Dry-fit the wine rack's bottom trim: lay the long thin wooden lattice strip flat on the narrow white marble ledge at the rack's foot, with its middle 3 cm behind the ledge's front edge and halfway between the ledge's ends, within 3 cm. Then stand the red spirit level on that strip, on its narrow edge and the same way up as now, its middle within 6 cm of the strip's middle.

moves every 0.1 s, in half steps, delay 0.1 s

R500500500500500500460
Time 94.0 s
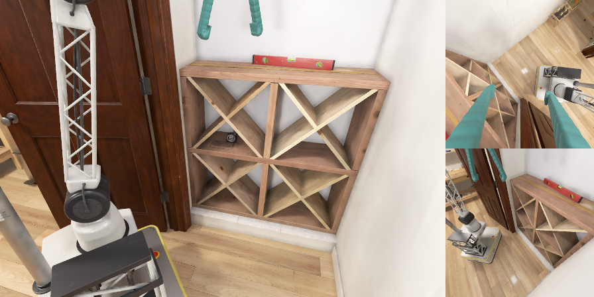C531 R510523479500600500413500450190e408482436

R502504510500498500460
R503508526500494500460
R505518550500488500500
R509526572502484500500
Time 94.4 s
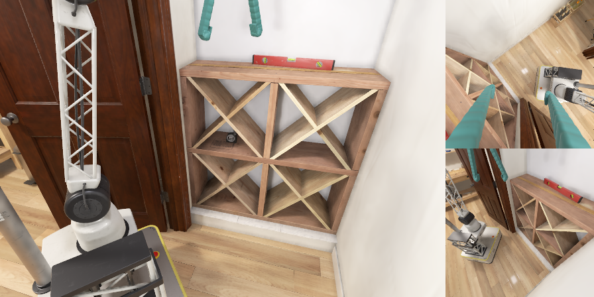C531 R511524483500600500415500448188e408482437

R512532589504480499460
R513532595504478499460
R514534599504478499460
R514536601504478499460
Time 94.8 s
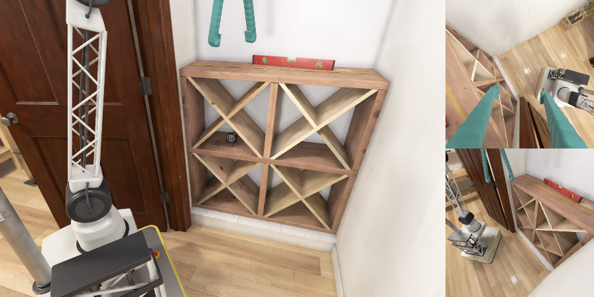C531 R514532504501600500425500434150e414485446

R512536599504478499460
R512536599506478499460
R512536599506476499460
R512534599506476499460
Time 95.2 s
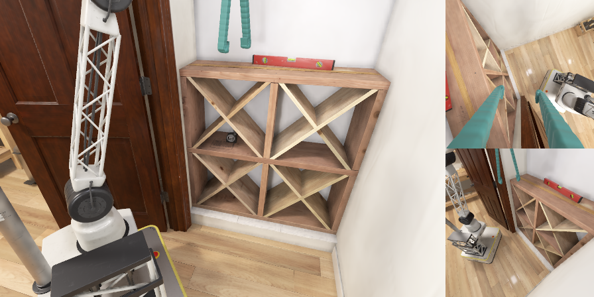C531 R516539523501600500435501424118e419487453

R514536601506478499460
R514534599506478499460
R514536599504478499460
R512534599504478499463
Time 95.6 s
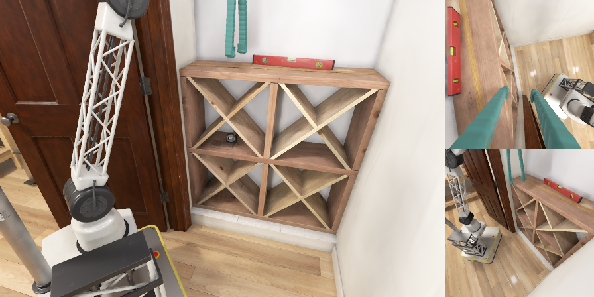C531 R519546544502600502449502414082e426492465

R512536601506476499500
R512536599506476499500
R514536599504478499500
R513536597504480499500
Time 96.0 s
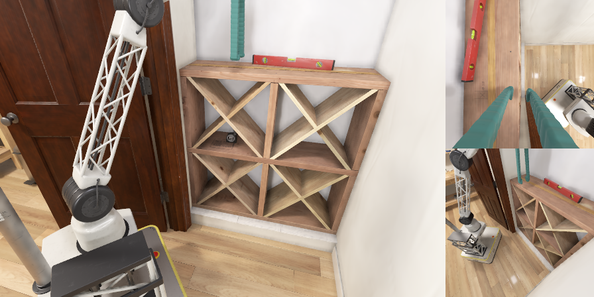C531 R521554565502600503464503407050e433499478

R513536595502484502500
R512534589502488502500
R512538587500492502500
R508532578498496500500
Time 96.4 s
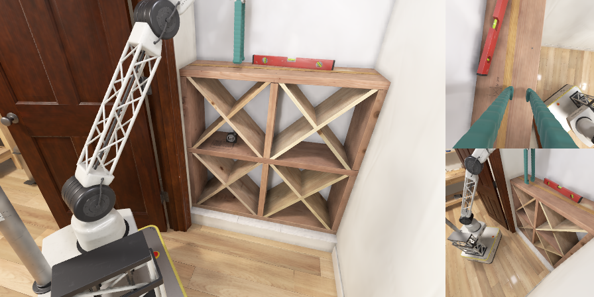C531 R524562585501600503475503403050e442509494

R510530565
R504520546
R502508524500500502500
hold
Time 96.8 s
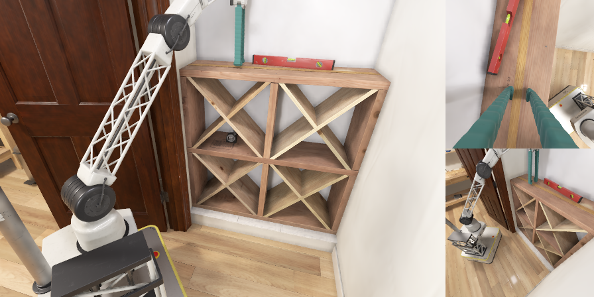C531 R525566597501600502476502403050e449521509

hold
hold
R500500500
hold
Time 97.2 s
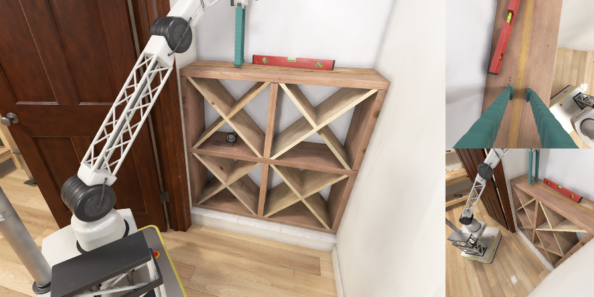C531 R525567598500600502476502403050e451524511

R500504500
R500508502498500500500
R498508502
R498510502498500500500
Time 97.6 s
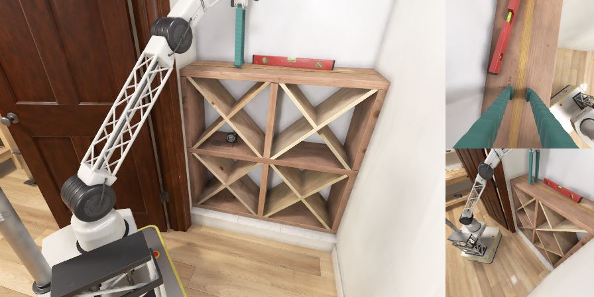C531 R526568598500600501476501403050e451524511

R498506500
R500510502498500500500
R500508500
R498506500
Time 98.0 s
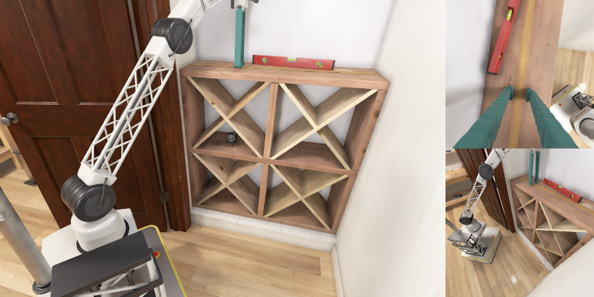C531 R526570599500600500476500403050e452525512

R498504500
R500500500
hold
hold
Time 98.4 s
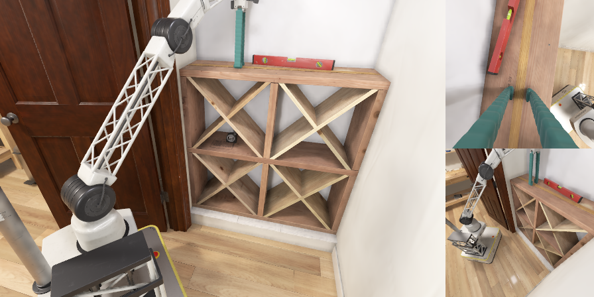C531 R526570599500600500476500403050e451525512

hold
hold
hold
R498500500
hold
R498502500500500500470
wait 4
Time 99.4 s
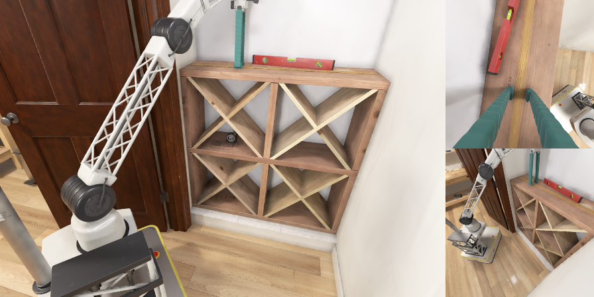C531 R526570599500600500476500403050e451525512

hold
R500502500
hold
hold
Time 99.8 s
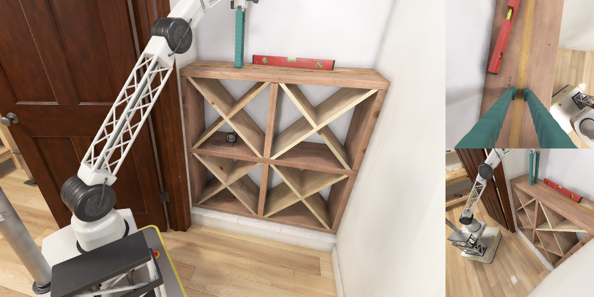C531 R525570599500600500476500403030e451524512

hold
R500500500
R497488494504500499490
R496476489506500499500
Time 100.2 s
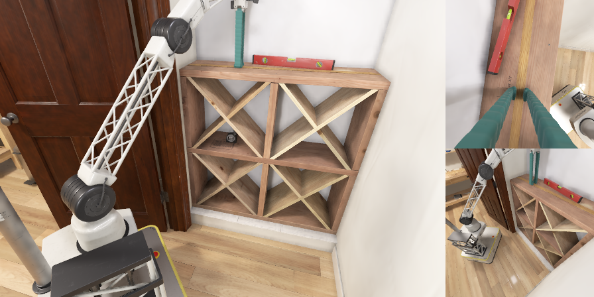C531 R525570599500600500476500403027e451525512

R492470479508500497500
R494476477506500497500
R495486483
hold
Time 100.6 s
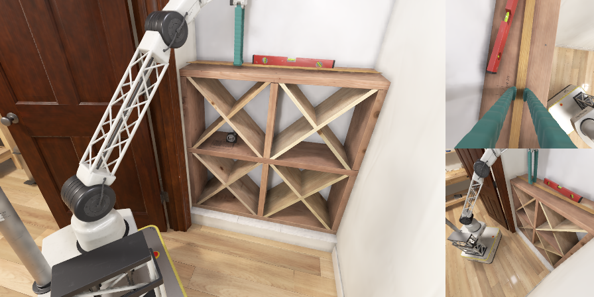C531 R524566595500600504476504403027e447518505

hold
hold
hold
R500498500
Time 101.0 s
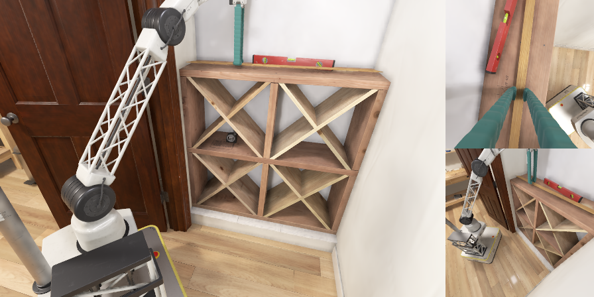C531 R524566594501600504476504403026e446516503

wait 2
R495498483504502497500
R489498463506502497500
R484492446509504494500
R483496440511504494500
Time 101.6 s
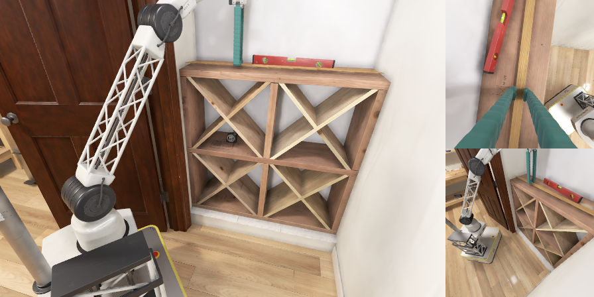C531 R523566591501600506475506403026e443511497

R482494434513504494500
R481494430513506494500
R479494427513506494500
R478496421513506494500
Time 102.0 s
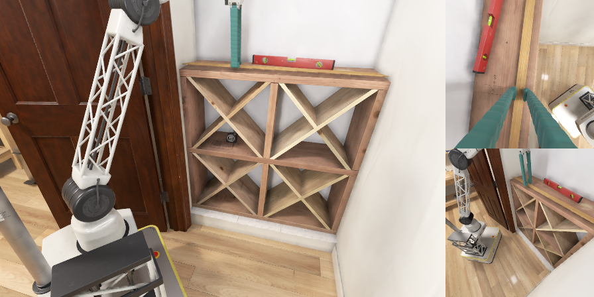C531 R520565578504599514473515405026e428496475

R477496415513506494500
R476496411513506494500
R478520421513506494500
R482554436511506494500
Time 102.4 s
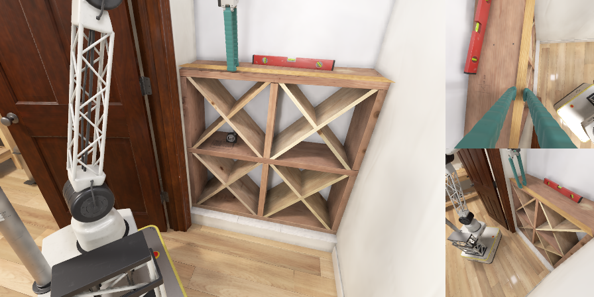C531 R515565560508596525470526408026e410485452

R491586459507504495500
R494600481503502495500
R499610494501502496500
R498612498502502498500
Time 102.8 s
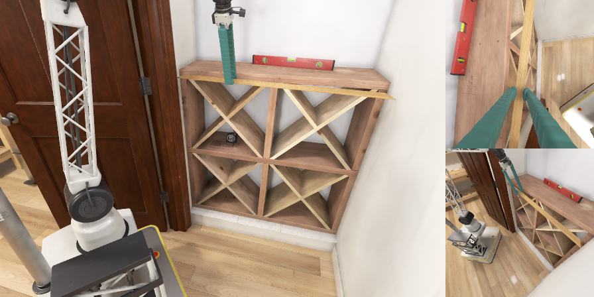C531 R512581551511594533468535412026e397481439

R498610498504502497500
R500608498503500495500
R499608496503500491500
R500610498500502490500
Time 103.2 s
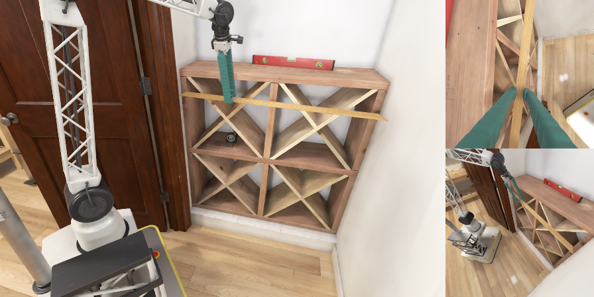C531 R512605551513593535469537413026e397481439

R498610498498502488500
R498610498498500488500
R500610500498500486500
R502612498496500487500
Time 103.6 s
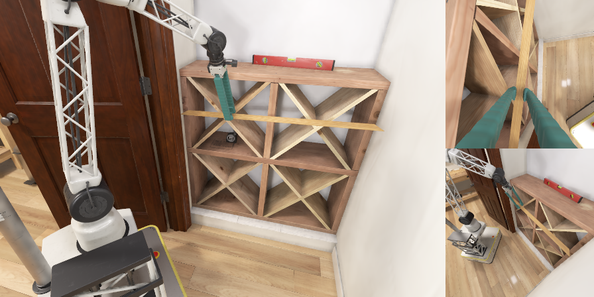C531 R512628550520592535471540413026e398481440

R500610500496500489500
R502610500496500489500
R502610500498500488500
R500612500498500490500
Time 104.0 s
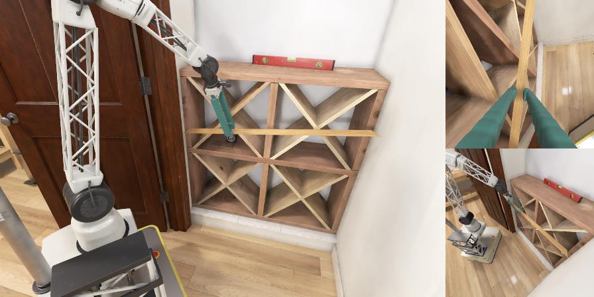C531 R513652550529590533475540412026e403483447

R502610498499500492500
R502612500
R500610500
R500610500
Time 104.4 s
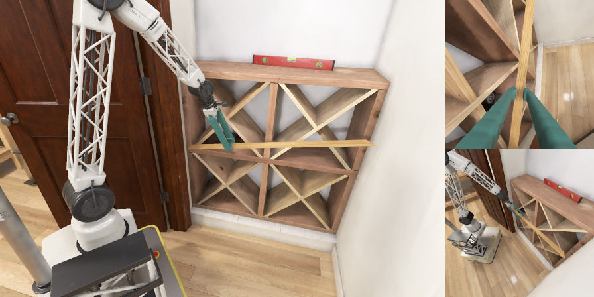C531 R513676550534589532477540411026e414487458

R500612498
R500612498500500498500
R500612498500500500500
R500610498500500502500
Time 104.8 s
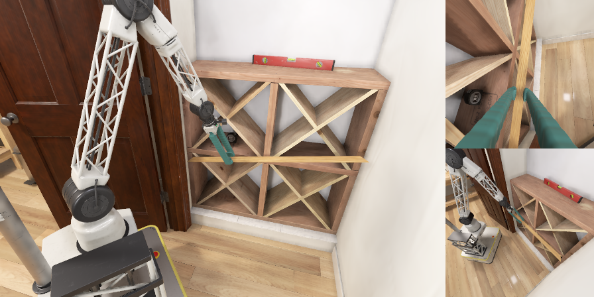C531 R513700550534589531477540411026e429495473

R498610500501500504500
R498610500501500506500
R498612500504500509500
R496612499504500511500
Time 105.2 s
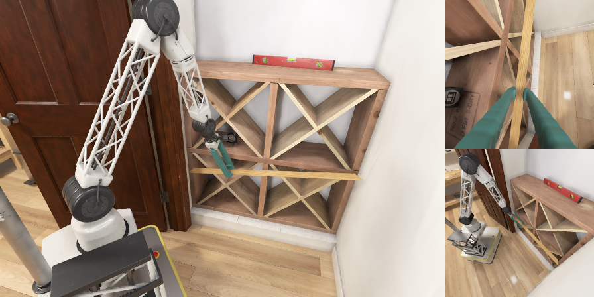C531 R513723550531590531476540411026e447508487

R496612499504500511500
R498610498504500511500
R500610500504500511500
R500610500504502511500
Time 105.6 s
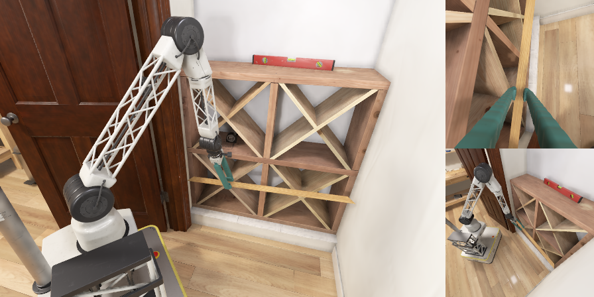C531 R512747550523591534472539412026e467525497

R500610500504500509500
R502610500503500508500
R502610502503500506500
R500610502
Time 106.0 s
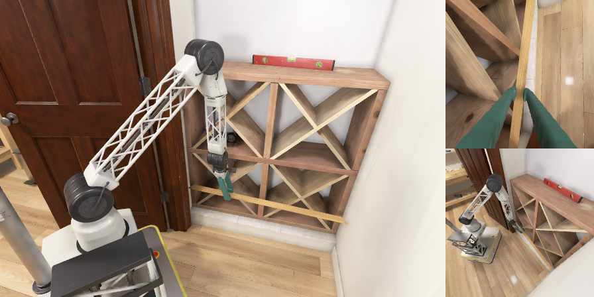C531 R512771550515592536469539413026e486546504

R500610502500500500500
R500610502500498498500
R501608504
R501606506502498498500
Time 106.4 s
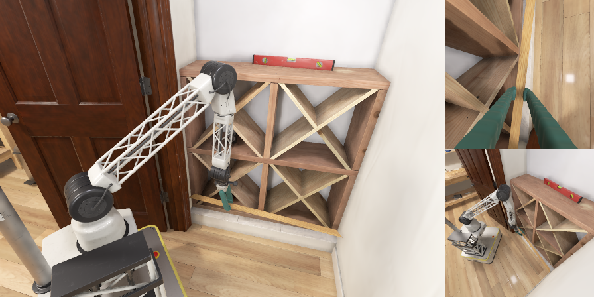C531 R512795551513592536469539413026e499569512

R501598508502496498500
R504584509500494498500
R504564511500494498500
R502546510500496498500
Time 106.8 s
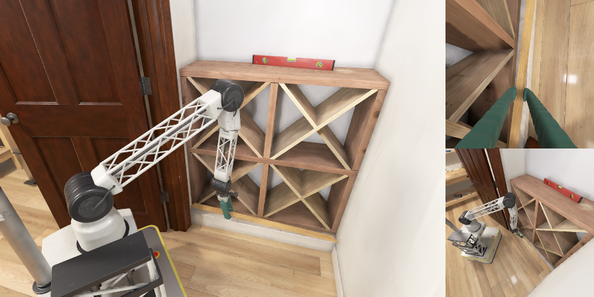C531 R513818553511592537473539412026e508593519

R501526508500498498500
hold
hold
hold
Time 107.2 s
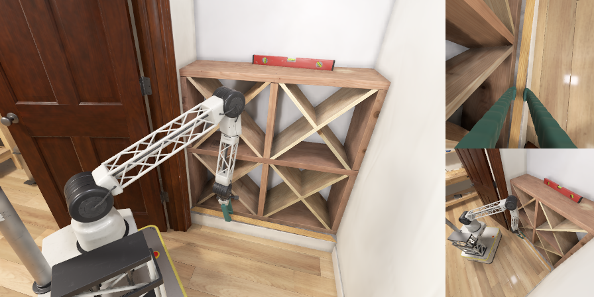C531 R513823554511592537474539411026e509597520

hold
R500506502500498500500
R503516506500496500500
R503518506
R503512504
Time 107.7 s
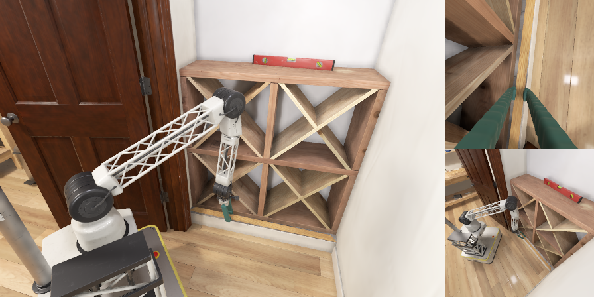C531 R513824555510592537475539411026e509598521

R500506500
hold
hold
hold
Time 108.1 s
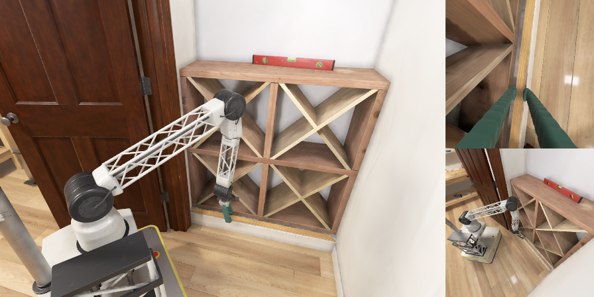C531 R513826555510592537476539411026e510600521

R500500500500500500510
R500500500500500500509
hold
hold
hold
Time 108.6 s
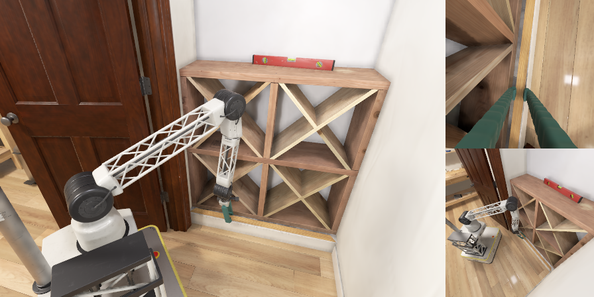C531 R513826555510592537476539411029e510600521

hold
R500496500
R499486496
R498470488
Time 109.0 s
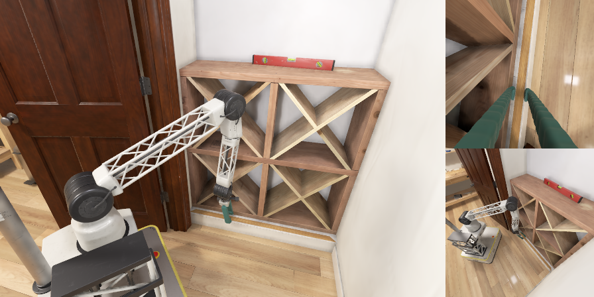C531 R513826555510592537476539411036e509600521

R494450481
R493432475500500500505
R493418471
R490414467500498500508
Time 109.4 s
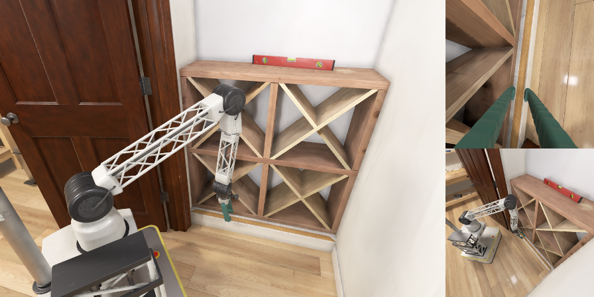C531 R513816551511592538476539411036e508591517

R490418469
R493428475500500502509
R494448481
R496466489
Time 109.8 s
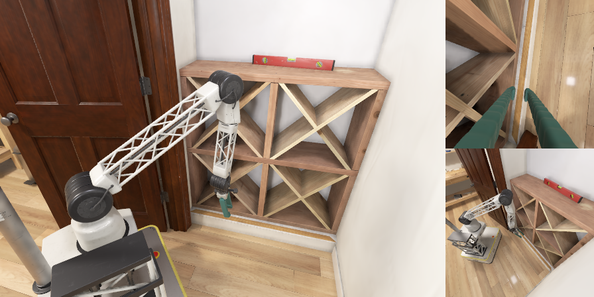C531 R511799545511592538476540411036e505574509

R497484494
hold
hold
hold
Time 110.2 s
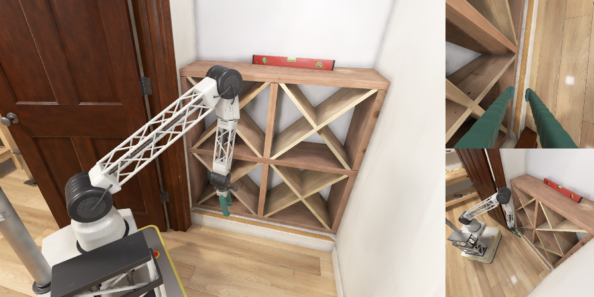C531 R510795543511592538476540411045e503569506

hold
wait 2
R502480500
R504458497
R507428495498500498500
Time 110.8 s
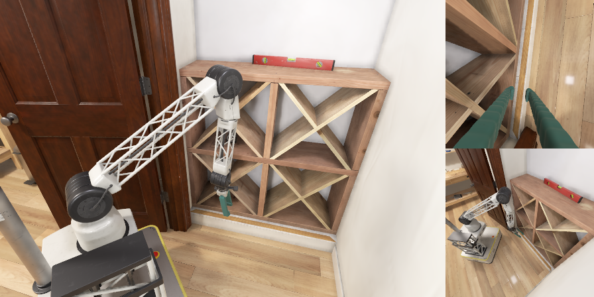C531 R510794543510592538476539411045e503568506

R509408496497500496500
R509390496497498494500
R509388494496498491500
R513386494496500489500
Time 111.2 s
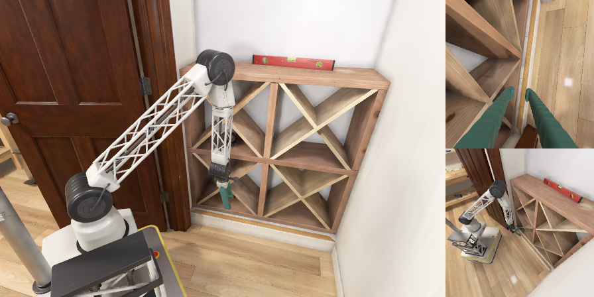C531 R512776542513592537477539411045e493550500

R515388493496500487500
R519386494495500485500
R521388494495500483500
R521388494495500483500
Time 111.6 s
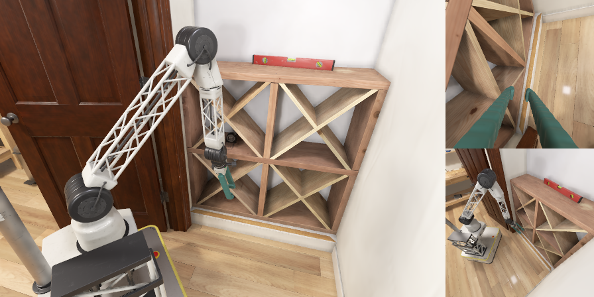C531 R515751541522591535481539410045e475528492

R523388494495500483500
R523386494495500483500
R521388494495500485500
R521388494496502489500
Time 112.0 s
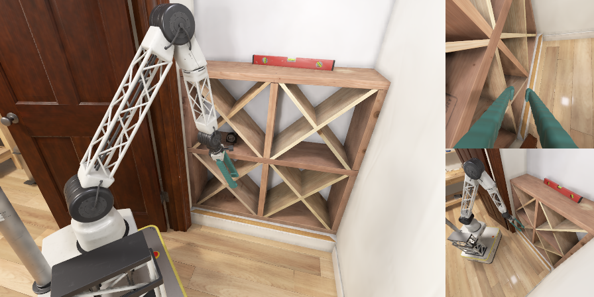C531 R520728540533589532487538409045e455511483

R523388494497502492500
R523388494
R523386494500500498500
R523386494500500498500
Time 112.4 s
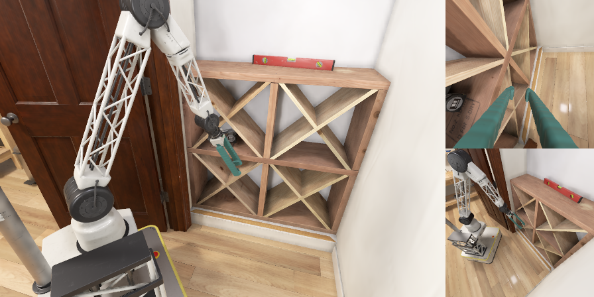C531 R525704539539587530488537408045e437498471

R523388494
R523388494500500498500
R523388492500500498500
R523388492
